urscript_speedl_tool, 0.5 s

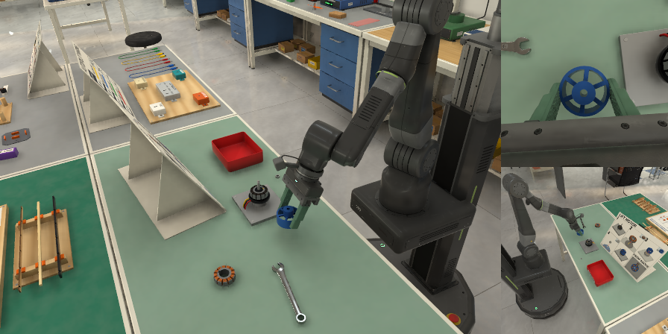R 53 692 779, -38 91 -15, -38 0 93, 61. Camera 749, -4 56 82, 100 7 0

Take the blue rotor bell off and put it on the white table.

speedl(in_tool([-0.029, -0.016, 0.060, 0.03, 0.00, -0.08]), a=5)
rq_move(137)
